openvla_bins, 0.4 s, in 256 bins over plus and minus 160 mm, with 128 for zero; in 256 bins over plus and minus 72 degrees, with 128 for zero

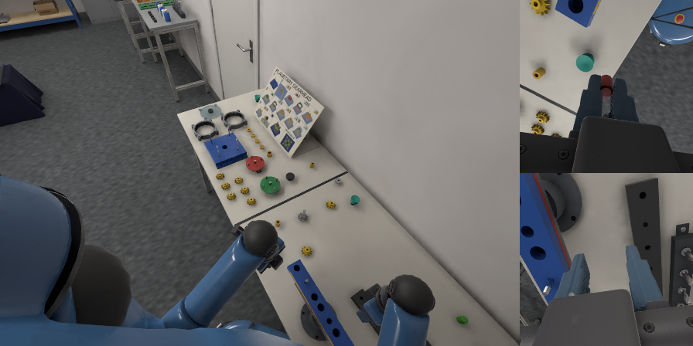R 303 385 652, -1 62 79, 88 -36 30, 41. L 29 259 696, 12 53 84, -69 65 -31, 13. Base. Camera 908, 0 -62 -78

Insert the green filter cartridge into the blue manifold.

204 129 128 128 128 128 111 128 128 128 128 128 128 16 128 128 128
